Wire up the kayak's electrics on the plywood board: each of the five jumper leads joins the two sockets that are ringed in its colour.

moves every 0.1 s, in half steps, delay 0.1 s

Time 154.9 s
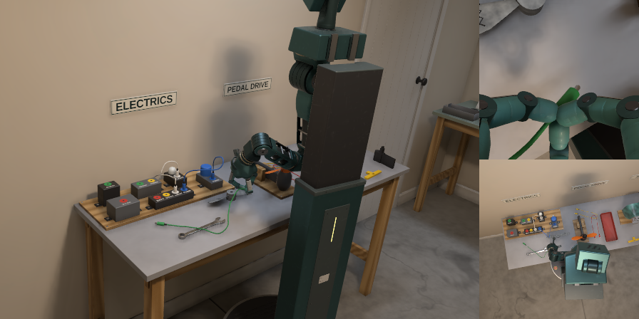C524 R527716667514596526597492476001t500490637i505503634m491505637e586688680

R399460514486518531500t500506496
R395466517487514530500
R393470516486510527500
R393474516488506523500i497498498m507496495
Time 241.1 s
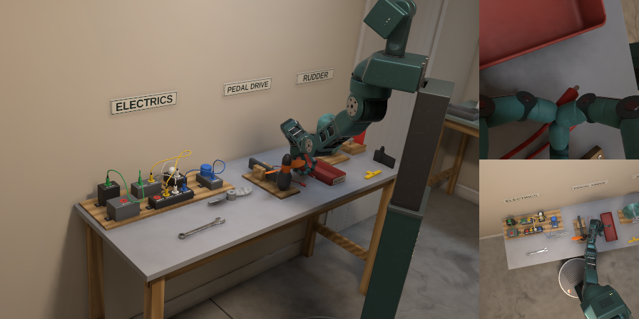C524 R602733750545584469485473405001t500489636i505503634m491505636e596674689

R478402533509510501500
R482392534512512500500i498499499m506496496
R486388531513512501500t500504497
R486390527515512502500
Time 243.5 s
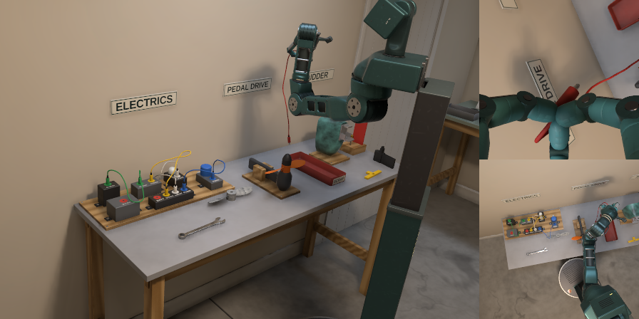C524 R572605759491574567462559429001t500489637i505503634m491505637e574639702

R405498444506474506500
R405500444502472504500i498499499
R405500441502472504500
R408500436502474504500m506497496
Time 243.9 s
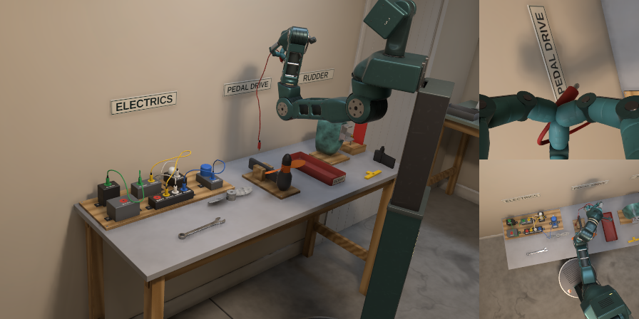C524 R551604747474570567474561426001t500489637i505503634m491505637e563641693

R410500433502474504500t500505497i497498498m507496495
R416500427500472504500
R421500421500472504500
R427500415501474505500t500504497i498499499m505497496
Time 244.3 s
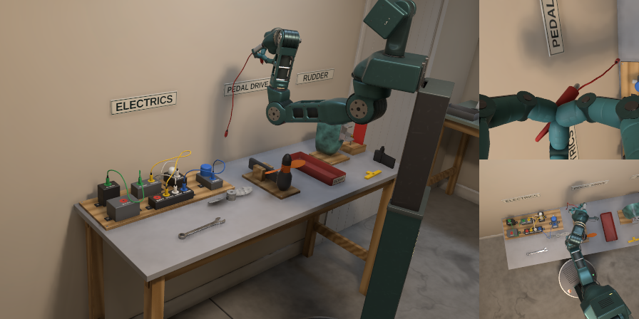C524 R531604732459568561487562423001t500489637i505503634m491505637e553642682

R434500412500474507500m506497496
R438500408500474507500t500505497i497498499
R440500404500474507500t500504497i498499499
R443500404500474504500
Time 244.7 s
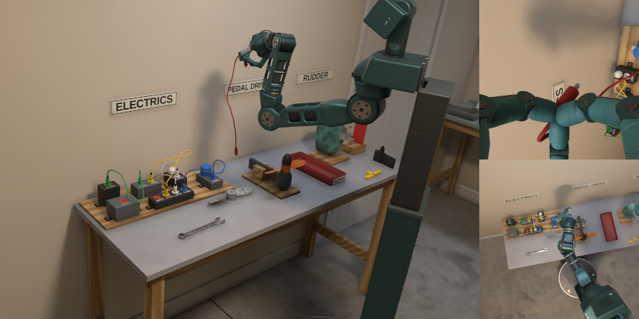C524 R516604712445565553499562422001t500489637i505503634m491505637e546644669

R445498405498472503500
R446498403498472503500
R450500400499472502500
R456500397497474501500
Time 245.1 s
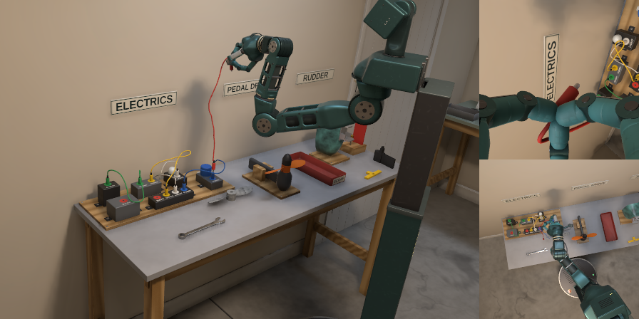C524 R503604691434563540513562423001t500489637i505503635m491505637e540644655

R464500395496474502500
R473498393498472503500
R479498390498472503500
R486500390498474503500
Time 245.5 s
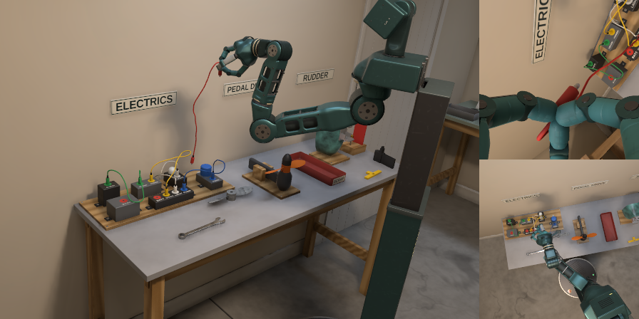C524 R495604668427563525527562426001t500489637i505503635m491505637e537644641

R491500390495474504500
R495500390495472504500
R498500390496472502500
R499500388498472499500
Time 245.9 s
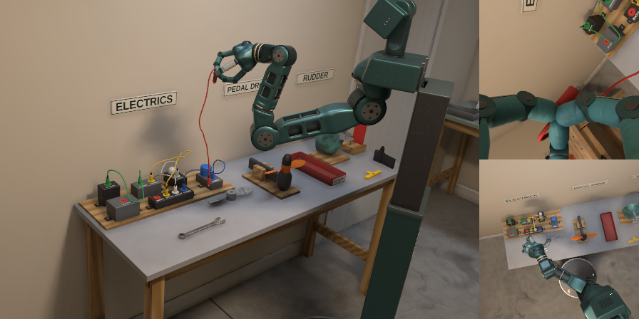C524 R493604643421561509540561431001t500489637i505503635m491505637e537645625

R498498390499472497500
R498498401499476497500
R500498418499480497500
R500498437500484496500
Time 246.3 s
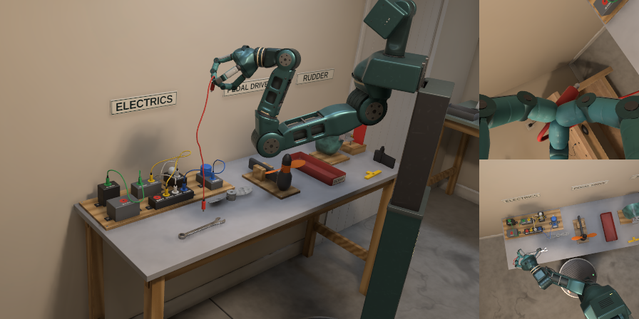C524 R492604617422562492554560441001t500489637i505503635m491505637e540644608

R500500453500486496500
R499500474
hold
hold
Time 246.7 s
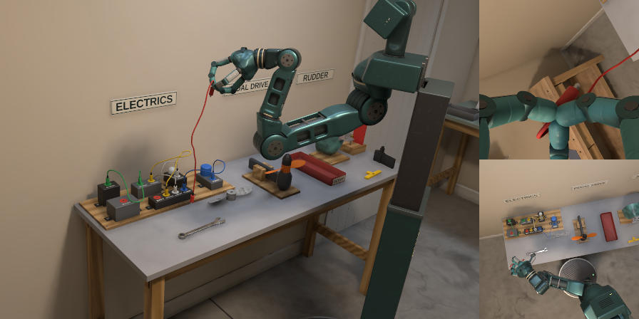C524 R492604609425564486560559446001t500489637i505503635m491505637e540643605

hold
hold
hold
B501500500
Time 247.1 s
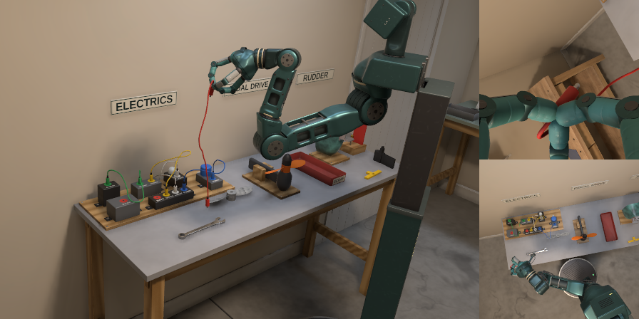C524 R492604609424564486560559446001t500489637i505503635m491505637e540643605

B507500501
B517500503
B530500503
B542500500
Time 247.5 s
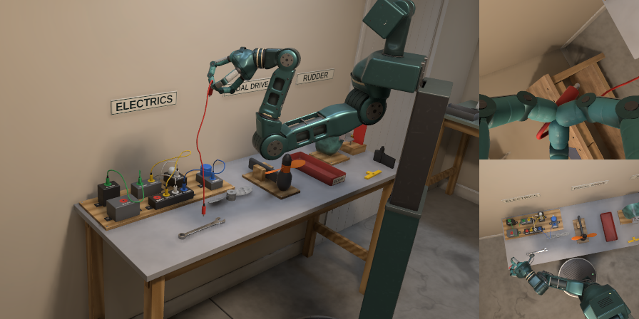C524 R491603607424564484561559447001t500489637i505503635m491505637e538643604

B552499500
B558499502
B563499506
B564499509
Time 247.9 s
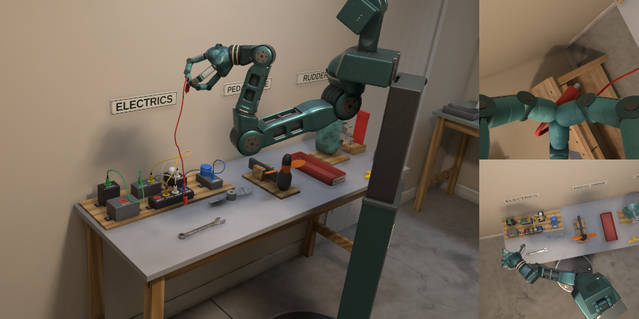C524 R471604613425564483562559448001t500489637i505503635m491505637e519643611

B564499509
B559499510
B553499510
B544499509
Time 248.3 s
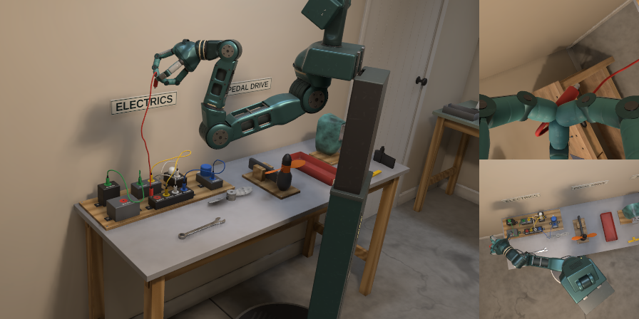C524 R446604618426564480564559450001t500489637i505503635m491505637e494643618

B534499507
B523499506
hold
hold
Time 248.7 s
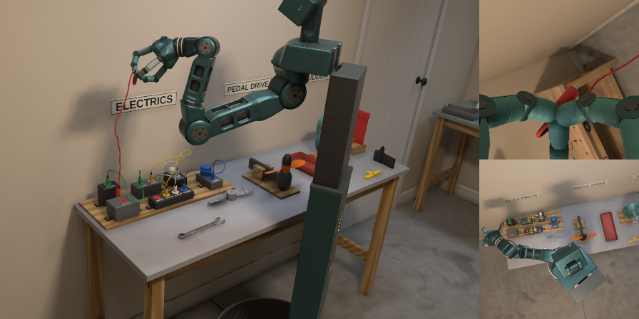C524 R431604622426564479565558451001t500489637i505503635m491505637e480643622

hold
hold
hold
hold
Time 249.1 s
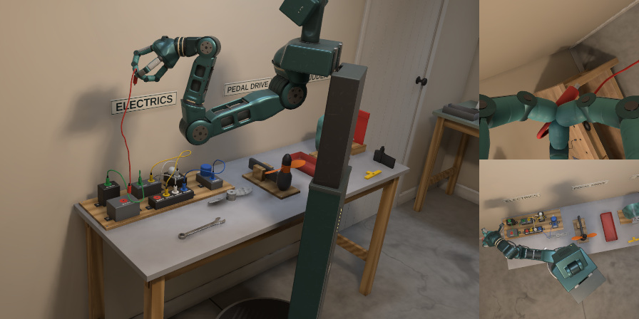C524 R433603621426564479565559451001t500489637i505503635m491505637e480643622

hold
hold
hold
hold
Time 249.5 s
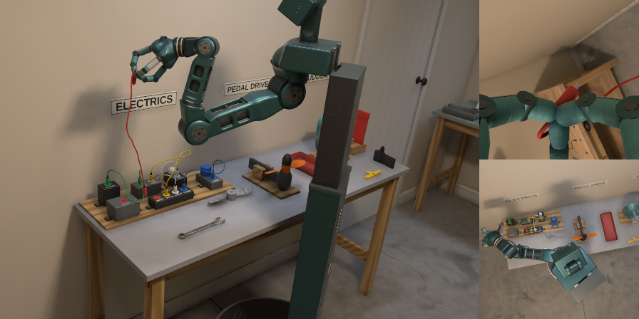C524 R432604621426564479565559451001t500489637i505503635m491505637e480643622

B500500500
R500500500
R507502500498500503500
R519502500496498507500
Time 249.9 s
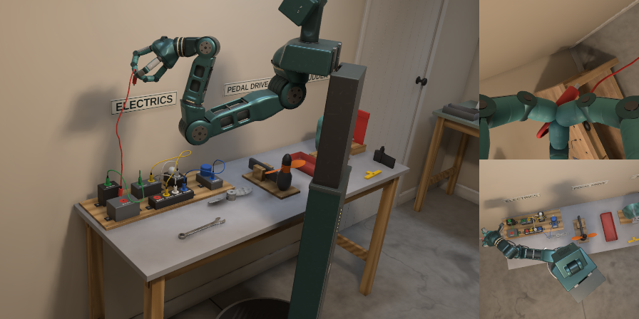C524 R432604621426564479565559451001t500489637i505503635m491505637e480643622

R529506498495498509500
R534514497494498510500
R536528498492496509500
R534542497493498503500
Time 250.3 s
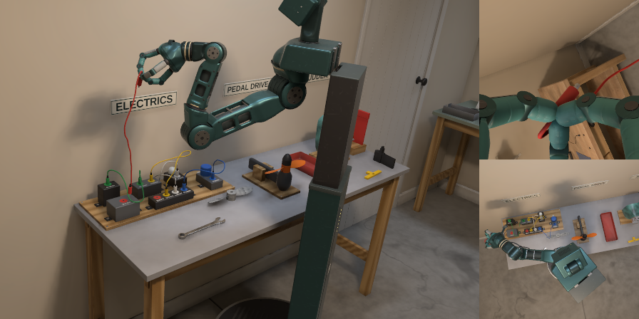C524 R437605620423558476562561450001t500489637i505503635m491505637e483647621

R527558497497500493500
R518570497499502486500
R510582499501502482500
R503592499504502481500
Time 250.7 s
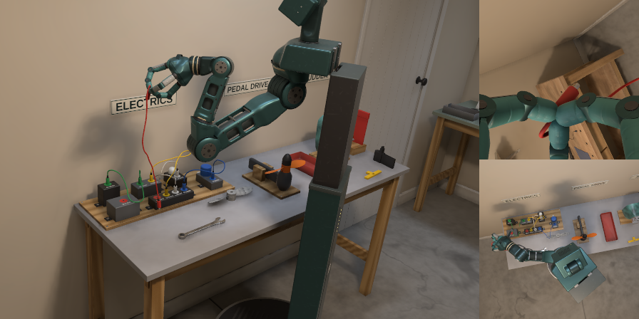C524 R443617620424560473563558448001t500489637i505503635m491505637e488658621

R499596502504500481500
R499594509503500483500
R504588525501506482500
R509584540501512479500
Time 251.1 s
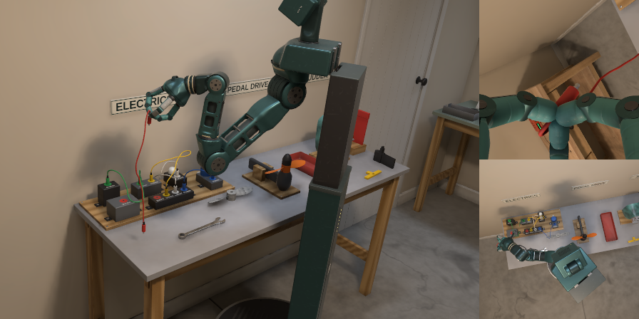C524 R444640621434571476571549449001t500489637i505503635m491505637e499675629

R512580551501516479500
R511576556499518483500
R509576556499516486500
R506576557500514488500
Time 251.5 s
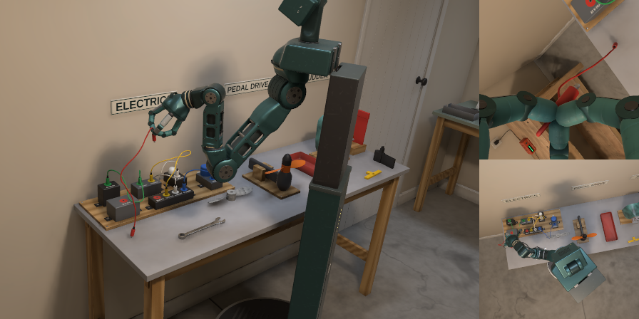C524 R446658632442579483570539440001t500489637i505503635m491505637e507684638

R503574558501514491500
R499574560501514491500
R492574560501516487500
R488574560500518484500
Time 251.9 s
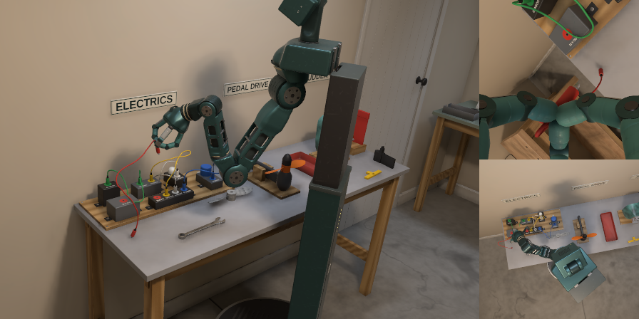C524 R447672643446583488567534434001t500489637i505503635m491505637e516690645

R483572560500518484500
R481572559500518484500
R483576553500516481500
R482580545501512479500t500505497i497498498m507496495
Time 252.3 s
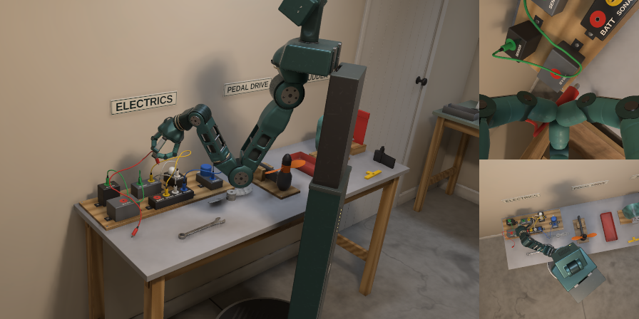C524 R443690658457590495561525425001t500489637i505503635m491505637e521693652

R487586534500510477500t500506496i496498497
R490586524499508478500
R495574513500504484500
R498560503500500488500
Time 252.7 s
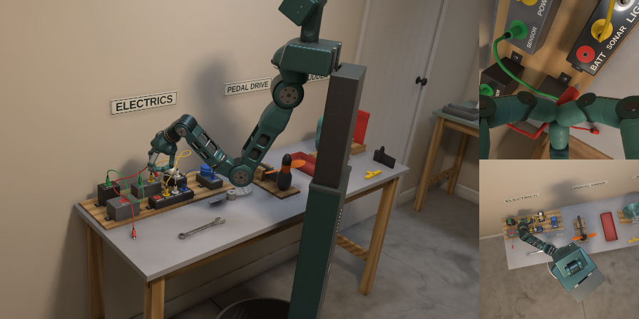C524 R441707664471595497559515421001t500490637i505503635m491505637e522694654

R500544500
R500530500t500504497i498499499m506497496
R500514500
R500504500
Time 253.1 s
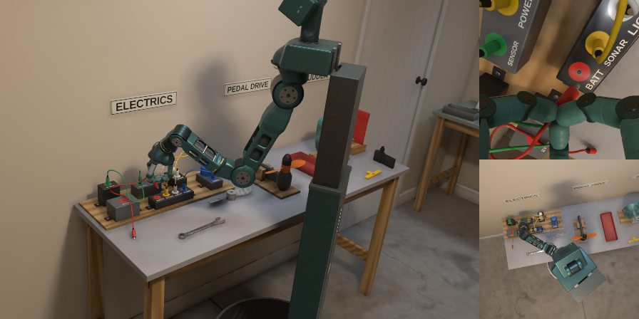C524 R441717665476597496560512421001t500490637i505503635m491505637e524694654

hold
hold
R503518507500502500500t500505497i497498498m507496495
R506534510501502503500t500506496i495497497m508495494
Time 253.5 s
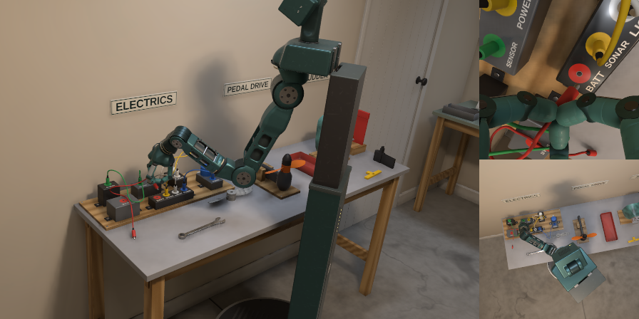C524 R441718665475597497560512421001t500490637i505503635m491505637e524695654

R501532505
R498520496i495497496
R495514492t500507495m509495493
R495510492
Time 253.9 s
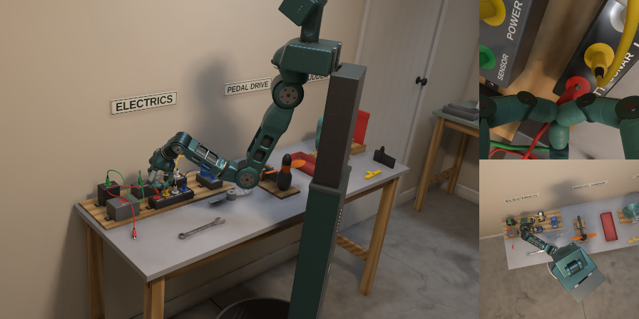C524 R441724666474597497559513420001t500490637i505503635m491505637e528696655

R497508493
R497508493
R500508496
R504508500
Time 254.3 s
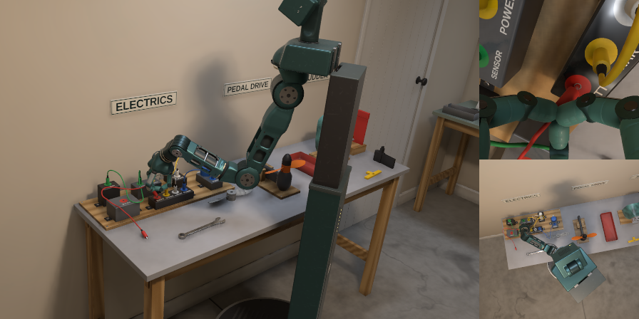C524 R440726664474597497559513420001t500490637i505503634m491505637e528696654

R508506502500500493500
R511502502501500487500i494497496m510494493
R511502502502500485500t500508494i493496495m511494492
R512502503502500485500t500509494i492495494m512493491
